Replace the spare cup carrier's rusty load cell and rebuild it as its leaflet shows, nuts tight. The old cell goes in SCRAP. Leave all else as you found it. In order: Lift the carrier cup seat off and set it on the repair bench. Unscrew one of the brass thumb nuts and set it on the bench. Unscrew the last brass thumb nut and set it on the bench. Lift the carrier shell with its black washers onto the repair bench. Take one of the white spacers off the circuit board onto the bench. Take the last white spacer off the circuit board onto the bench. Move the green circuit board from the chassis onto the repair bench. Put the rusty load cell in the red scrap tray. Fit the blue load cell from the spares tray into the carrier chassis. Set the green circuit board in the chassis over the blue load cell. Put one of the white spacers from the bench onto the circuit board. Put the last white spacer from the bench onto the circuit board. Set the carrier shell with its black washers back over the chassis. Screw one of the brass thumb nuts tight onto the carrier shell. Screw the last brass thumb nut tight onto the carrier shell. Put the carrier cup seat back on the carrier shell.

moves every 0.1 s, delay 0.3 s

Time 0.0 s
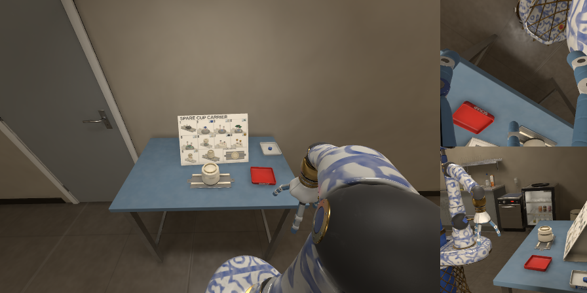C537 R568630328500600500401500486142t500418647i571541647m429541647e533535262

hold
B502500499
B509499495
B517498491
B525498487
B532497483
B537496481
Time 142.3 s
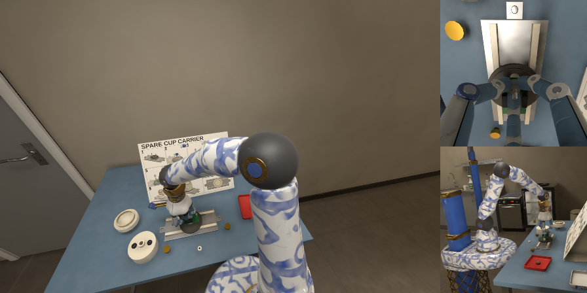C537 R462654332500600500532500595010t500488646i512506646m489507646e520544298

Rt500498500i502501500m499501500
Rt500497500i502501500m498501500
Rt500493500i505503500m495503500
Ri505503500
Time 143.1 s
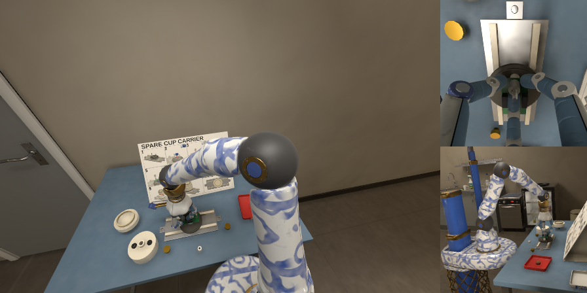C537 R463654332500600500532500595023t500480646i517510646m483510646e520544298

R510477488500476499500
R519493475500468499500
R525511466500465500500
R527519465499464500500
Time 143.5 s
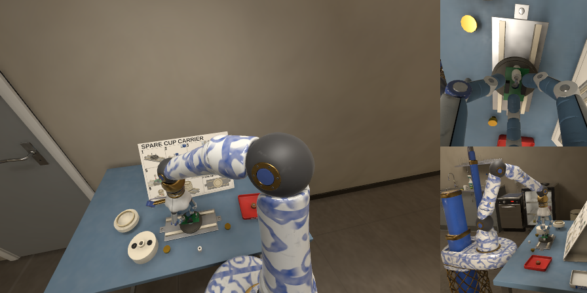C537 R464645330499600500518500598026t500479646i518511646m482511646e522541292

R525522468499466499500
R521522473499471499500
R516520480500476500500
R509518488500481500500
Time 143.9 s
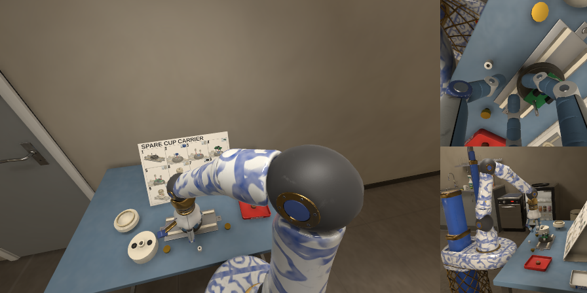C537 R474650316499600500466500594025t500480646i518511646m482511646e526537279

R504514495499488499500
R501507498499494500500
R500501499
hold
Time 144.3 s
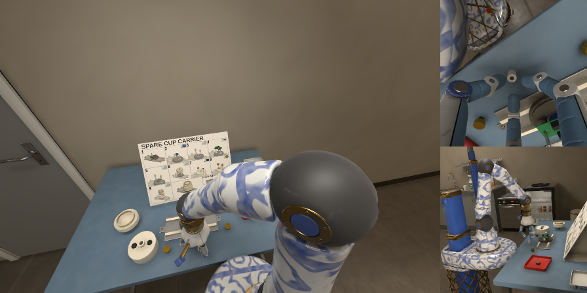C537 R480658309499600500438499579025t500480646i518511646m482511646e526536275

hold
hold
R501505501500500499500
R502511502t500502500i498499500m501499500e501504519
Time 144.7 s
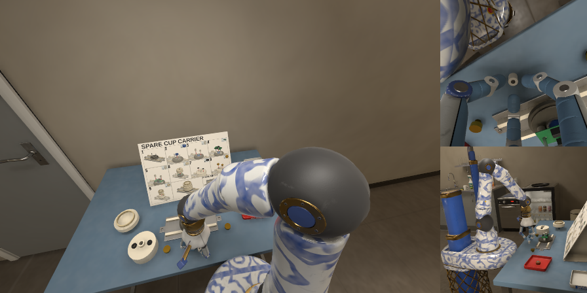C537 R480659308499600500434500575025t500480646i518511646m482511646e526537277

R501513502t500504500i496498500m503498500
R500511501t500504500
R500507500t500504500i496498500m503498500
Rt500504500i496497500m503498500
